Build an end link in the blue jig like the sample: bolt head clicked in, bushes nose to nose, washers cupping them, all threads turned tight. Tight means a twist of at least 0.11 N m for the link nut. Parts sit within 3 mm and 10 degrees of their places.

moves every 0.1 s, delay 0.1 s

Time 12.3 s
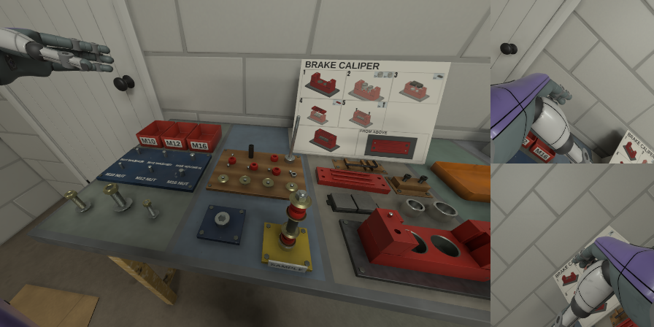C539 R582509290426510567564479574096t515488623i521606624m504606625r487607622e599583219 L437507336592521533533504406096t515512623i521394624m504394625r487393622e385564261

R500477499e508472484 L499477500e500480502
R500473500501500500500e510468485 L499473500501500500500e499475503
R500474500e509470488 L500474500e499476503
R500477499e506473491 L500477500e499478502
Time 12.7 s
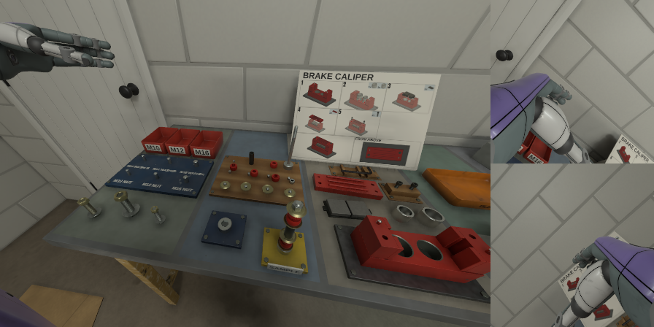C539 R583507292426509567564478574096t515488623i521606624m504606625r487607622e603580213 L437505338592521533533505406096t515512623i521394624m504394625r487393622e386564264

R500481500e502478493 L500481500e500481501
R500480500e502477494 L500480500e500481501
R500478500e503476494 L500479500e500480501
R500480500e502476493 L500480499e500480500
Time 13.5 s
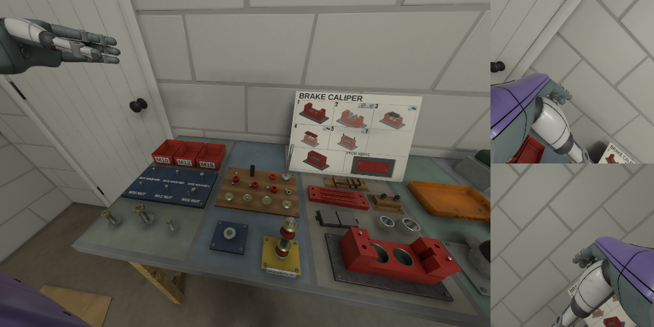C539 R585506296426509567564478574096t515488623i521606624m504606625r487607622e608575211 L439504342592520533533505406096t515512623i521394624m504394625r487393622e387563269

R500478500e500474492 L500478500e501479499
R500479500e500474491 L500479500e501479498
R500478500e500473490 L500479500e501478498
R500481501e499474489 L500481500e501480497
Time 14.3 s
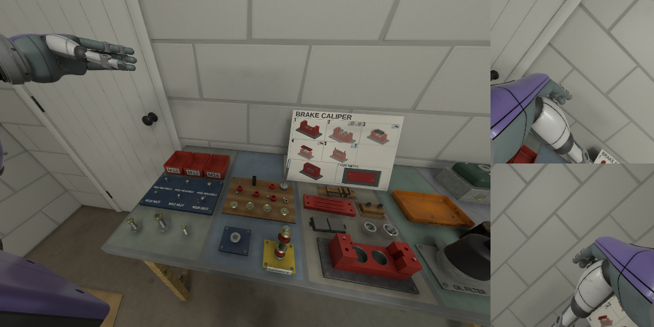C539 R587511304426509567564478574096t515488623i521606624m504606625r487607622e609574210 L441509350592521533533505406096t515512623i521394624m504394625r487393622e392567275

hold
L500498499
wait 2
B500497504
B501491513
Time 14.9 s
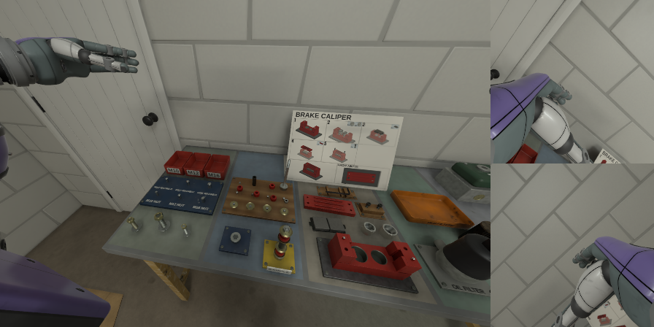C539 R587512304426509567564479574096t515488623i521606624m504606625r487607622e609574209 L441510350592521533533504406096t515512623i521394624m504394625r487393622e392567275

B501484524
B502478534
B503473542
B503469547
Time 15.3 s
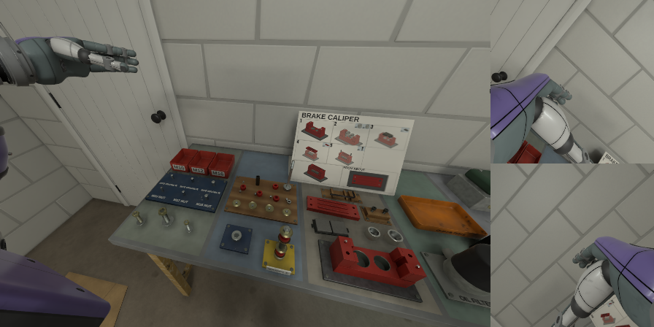C539 R587512304426509567564479574096t515488623i521606624m504606625r487607622e610574209 L441510350592521533533504406096t515512623i521394624m504394625r487393622e392567275

B503467550
B504466551
B504468549
B503471544
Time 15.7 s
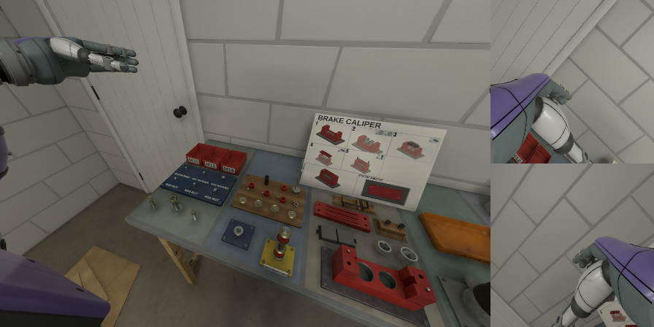C539 R587512304426509567564478574096t515488623i521606624m504606625r487607622e611574211 L441509350592521533533505406096t515512623i521394624m504394625r487393622e392567273

B502476537
L499500500 B501483527
B501490517
hold
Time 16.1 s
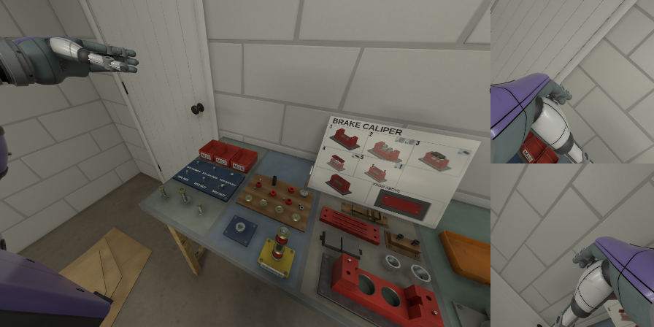C539 R587512304426509567564479574096t515488623i521606624m504606625r487607622e609574210 L442509350592521533533505406096t515512623i521394624m504394625r487393622e391567275

hold
hold
hold
hold
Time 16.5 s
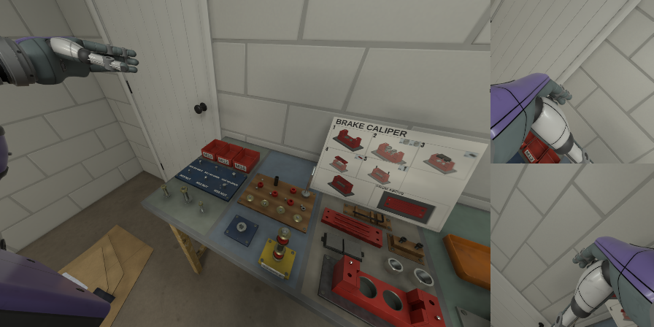C539 R587511304426509567564479574096t515488623i521606624m504606625r487607622e610574209 L442510350592521533533504406096t515512623i521394624m504394625r487393622e392567275

hold
hold
hold
hold
Li501500500r500511501
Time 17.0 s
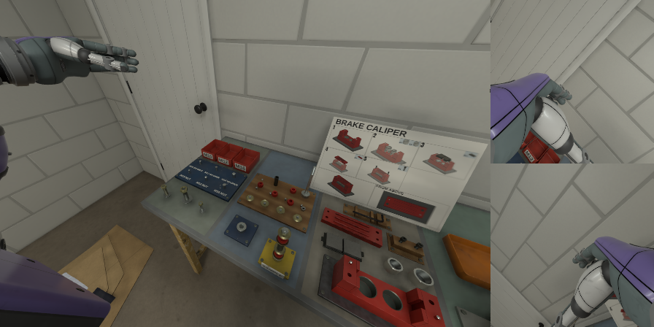C539 R587511304426509567564479574096t515488623i521606624m504606625r487607622e610574209 L442509350592521533533504406096t515512623i521394624m504394625r487393622e392567275

Li502500500m501500500r500542494
Li502500500m502500500r502563467
Lr503550448
Lr502522456
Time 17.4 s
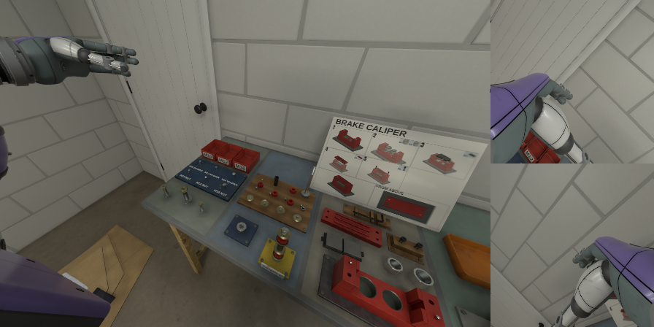C539 R587511304426509567564479574096t515488623i521606624m504606625r487607622e610574209 L442509350592521533533504406096t515512623i523395624m505394625r488450602e392567275

Lr501502478
Lr500500492
hold
L501501500
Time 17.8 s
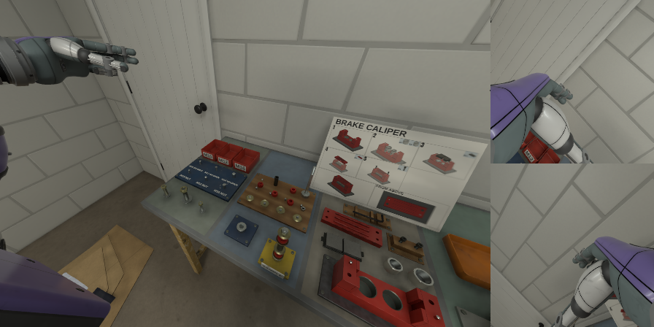C539 R587511304426509567564479574096t515488623i521606624m504606625r487607622e610574209 L442509350592521533533504406096t515512623i523394624m506394625r490460567e392567275

L504503502500502502500
L509507504500504504500
L515511506500506507500e502497507
L522515508500509509500e504497510
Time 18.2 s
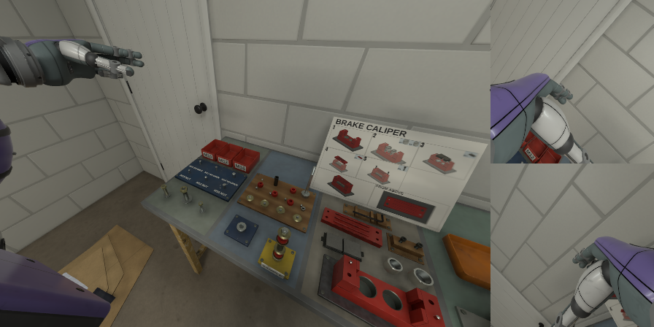C539 R587511304426509567564478574096t515488623i521606624m504606625r487607622e610574209 L444512351592525529529506404096t515512623i523394624m506394625r490460566e392566275

L527519509500511511500e504495512
L530524509501513513500e503494512
L532529509501515515500e503493513
L532531507501516516500e504491513
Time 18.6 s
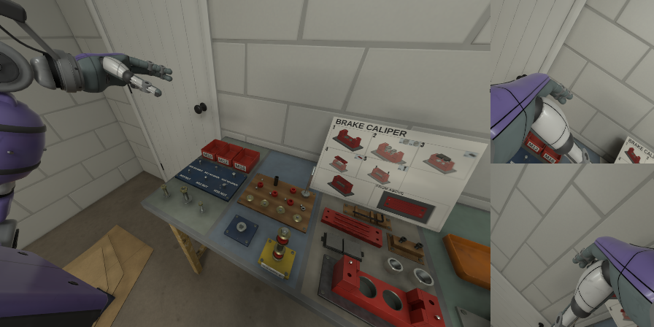C539 R587511304426509567564479574096t515488623i521606624m504606625r487607622e609574209 L456522354590541513510510401096t515512623i523394624m506394625r490460566e393564280

L532535506502517517500
L531539504503518517500
L527541503502518516500e503491512
L522540501502518516500e502488511
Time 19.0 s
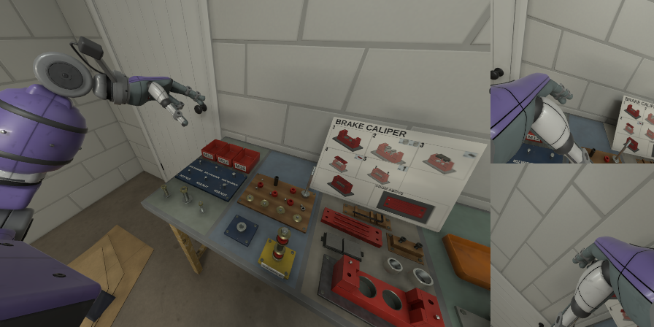C539 R587512304426509567564479574096t515488623i521606624m504606625r487607622e609574209 L470539355578563492480512403096t515512623i523394624m506394625r490460566e395561286

L517540499503517515500e502489509
L513539498503516514500e501490507
L508537498502514512500e501491507
L505533498502513511500e501491506
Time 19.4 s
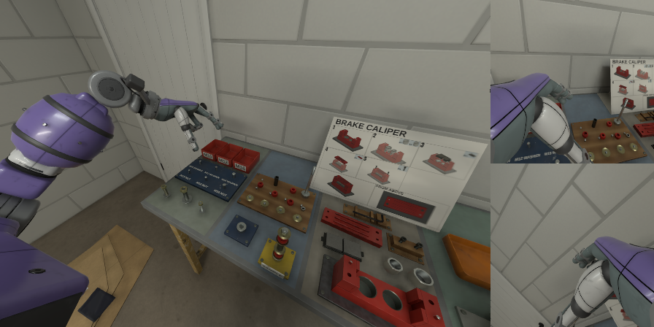C539 R587511304426509567564479574096t515488623i521606624m504606625r487607622e609574209 L476557354558578477454509412096t515512623i523394624m506394625r490460566e396556290

L502529498502511509500e501492504
L500525498501509508500e500493503
L499519498500507506500e500495503
L499513499500505504500e500497502
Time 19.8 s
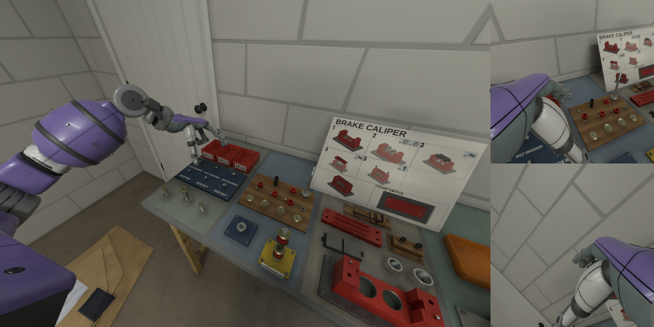C539 R587512304426509567564479574096t515488623i521606624m504606625r487607622e609574209 L476569353543585471440503420096t515512623i523394624m506394625r490460566e396553292

L499506499
hold
hold
L513502503502501502500t500499500i500503501m500501500
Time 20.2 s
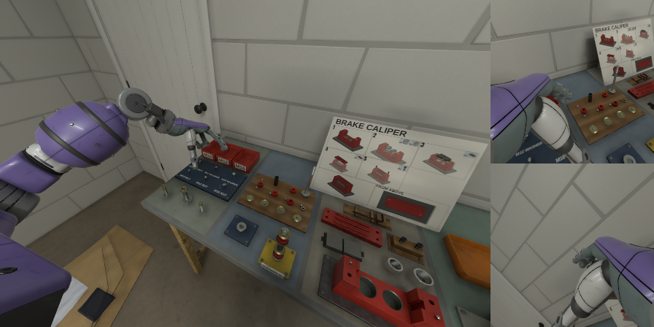C539 R587511304426509567564478574096t515488623i521606624m504606625r487607622e610574209 L476571352540586470437502422096t515512623i523394624m506394625r490460566e396552292

L527506505504502504500t500494501i500510501m500507500
L541509507505503506500t500489501i500514501m500512500
L548511508505503507500t500485501i501512500m500512500
L552512509506503507500t500487500i501511500m500512500
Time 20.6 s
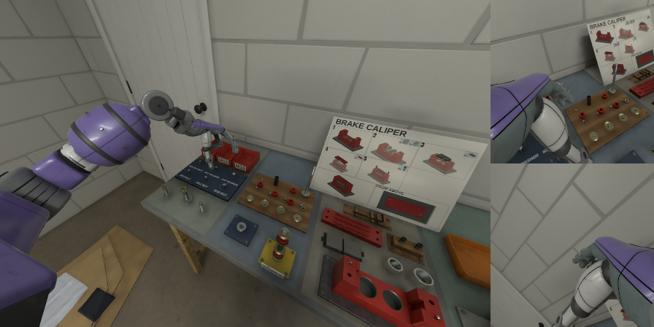C539 R587511304426509567564479574096t515488623i521606624m504606625r487607622e610574209 L489574354533591474434502425084t515504624i523407626m506403625r490460566e404555298

L552512509507503507500t500488500i500511500m500512500
L552512508507503507500t500487500i500511500m500512500
L553512508507503508500t500487500i500511500m500512500
L552513508507503508500t500489500i500512500m500512500
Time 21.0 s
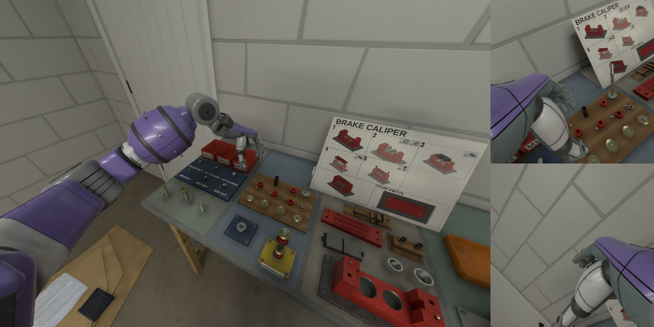C539 R587511304426509567564479574096t515488623i521606624m504606625r487607622e610574209 L511580358522596481431502428053t515487624i524421626m506418625r490460566e422560309

L553513509507503507500t500491500i500513500m500512500
L551512509506503507500t500491500i500506500m500512500
L551512508507503507500t500492500i500505500m500505500
L551513508507503507500t500497500m500504500e550491506
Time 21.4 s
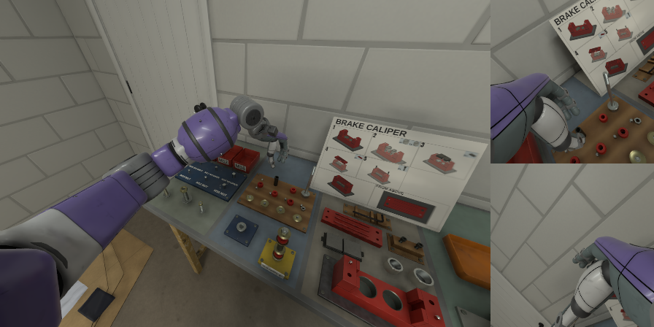C539 R587511304426509567564479574096t515488623i521606624m504606625r487607622e610574209 L533585362510599489427500432027t515475625i524433626m506433626r490460566e444560316

L549513508507503506500t500501500m500501500
L542510507506503505500t500494499i499504499m500505499r500499499
L530508505504502504500t500498500i500501500m501501500
L517504503503501502500t500495499i500502499m500502499
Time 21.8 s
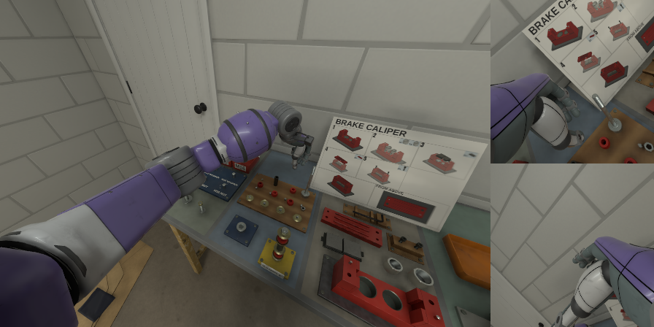C539 R587511304426509567564479574096t515488623i521606624m504606625r487607622e609574209 L552590365501600498424499435019t515471624i523437625m506437625r490460566e465556317

Lt500501500i500499500m500499500r500500501
Lm500499500
L499501500
Li500499500
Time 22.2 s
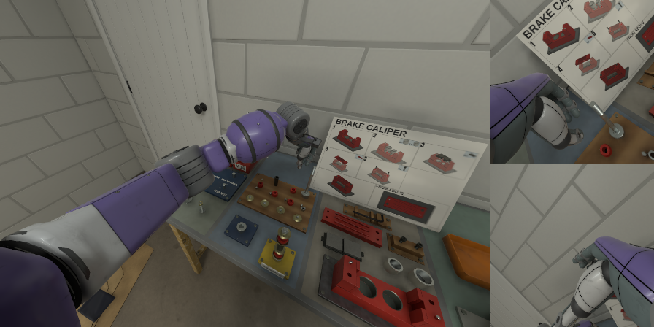C539 R587511304426509567564478574096t515488623i521606624m504606625r487607622e610574209 L555591365500600500424500436019t515470624i523437625m506436625r490459566e471555316

hold
L504503496
L510509490
L515516486
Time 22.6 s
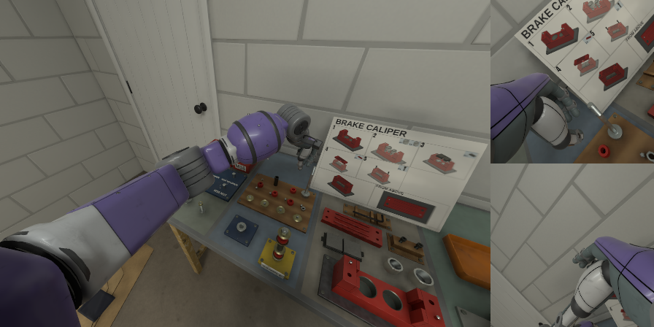C539 R587511304426509567564478574096t515488623i521606624m504606625r487607622e610574209 L556592364500600500424500435020t515471624i523436625m506436625r490459566e471555316

L518520484
L514521487
L508522492
L503522497
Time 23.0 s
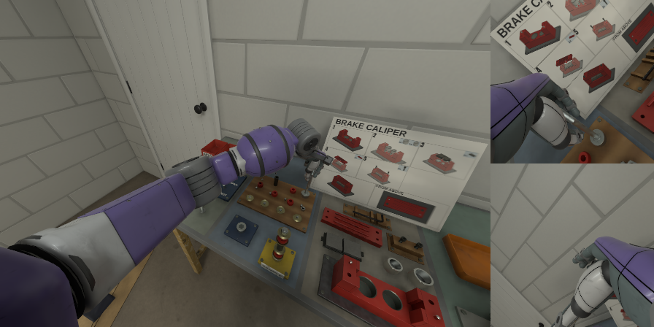C539 R587511304426509567564479574096t515488623i521606624m504606625r487607622e609574209 L562600358500600500424500435020t515471624i523436625m506436625r490459566e475560313

L501521499
L500515500
L500507500
hold
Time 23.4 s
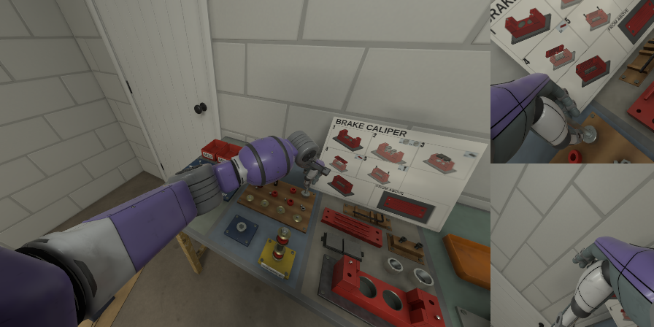C539 R587511304426509567564479574096t515488623i521606624m504606625r487607622e610574209 L563608358500600500424500435020t515471624i523436625m506436625r490459566e476563311

hold
Lt500496500i500504500m500504500
hold
Lt500496500i500504500m500504500
Lt500496500i500504500m500505500
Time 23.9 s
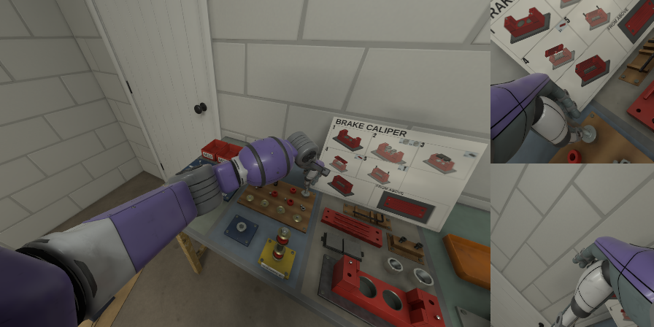C539 R587511304426509567564478574096t515488623i521606624m504606625r487607622e610574209 L563608358500600500424500435013t515468624i523439625m506439625r490459566e476563311

Li500504500
Lt500497500i500505500m500505500
Lt500496500i500505500m500505500
Li500505500m500505500
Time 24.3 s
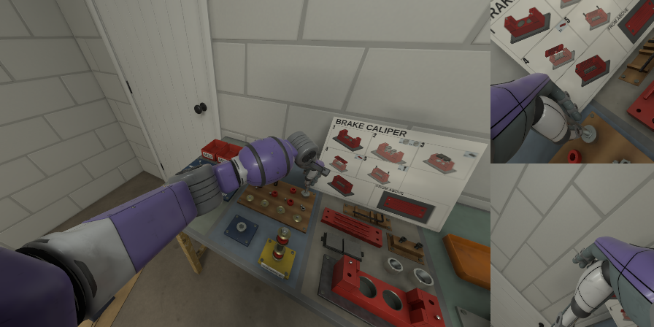C539 R587511304426509567564478574096t515488623i521606624m504606625r487607622e610574209 L563608358500600500424500435005t515464624i524444625m506445625r490459566e476563311

Lt500499500i500502500m500501500
Lt500494498i499501499m500502498r500500499
Lt501489496i499503498m500504497r500500497
Lt501489496
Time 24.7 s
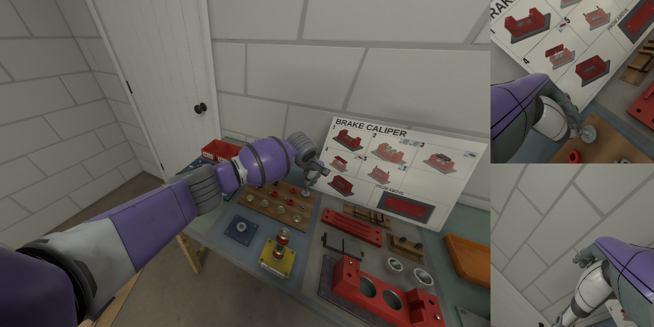C539 R587511304426509567564479574096t515488623i521606624m504606625r487607622e610574209 L563608358500600500424500435002t515463624i523446625m506446625r490459566e476563311

Lt500493498r500500497
Lt500493498m499504498r500500497
hold
Li499502499r500500497
hold
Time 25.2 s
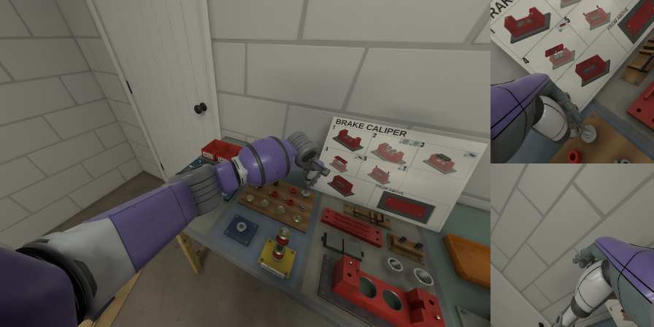C539 R587511304426509567564478574096t515488623i521606624m504606625r487607622e610574209 L563608358500600500424500435001t515463624i523447625m506446625r490459561e476563311

Lr500499497
hold
hold
Li500503499r500499498
hold
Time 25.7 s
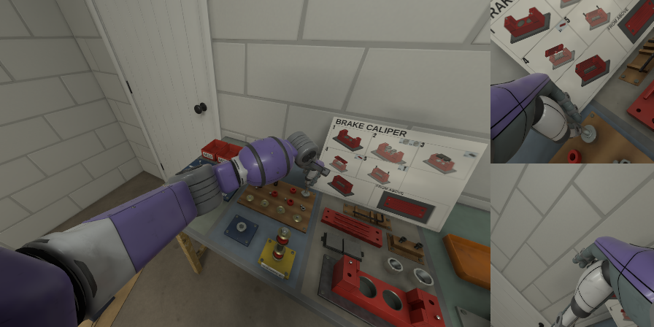C539 R587511304426509567564478574096t515488623i521606624m504606625r487607622e610574209 L563608358500600500424500435001t515462624i523446625m506446625r490458557e476563311

hold
L500494500
L500488500
L497479499
L491475496e488491507
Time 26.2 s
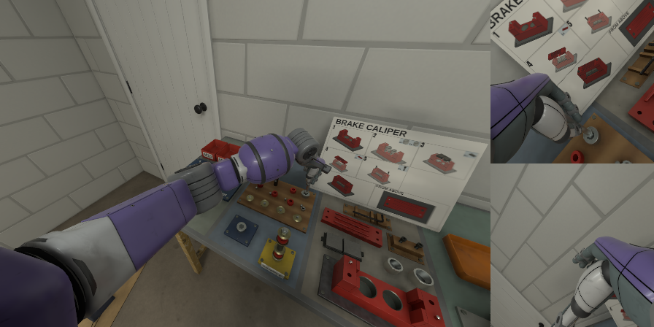C539 R587511304426509567564478574096t515488623i521606624m504606625r487607622e610574209 L562604358500600500424500436001t515462624i524446625m506446625r490458556e475563312

L476479489t500492497i499504499m500505498r500499499e470497508
L460488481t500491497
L451495477t500489496i499505498m500506497
L450498476
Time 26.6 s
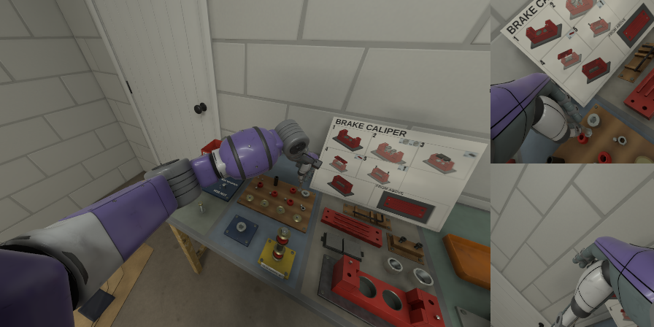C539 R587512304426509567564479574096t515488623i521606624m504606625r487607622e609574209 L550597352500600501424501435000t515462624i524447625m506446625r490457555e463562314

L450500476
L451500476
L451500476
L450501476
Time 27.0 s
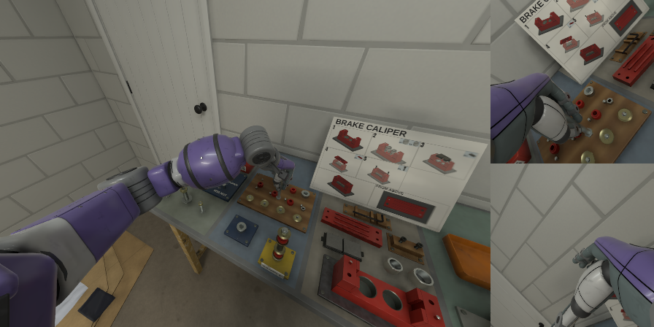C539 R587511304426509567564478574096t515488623i521606624m504606625r487607622e609574209 L526596341501600501424501435000t515462624i524447625m506446625r490457555e435566311

L450502477e448493482
L450503476e447489479
L452508477e449488475
L453514478
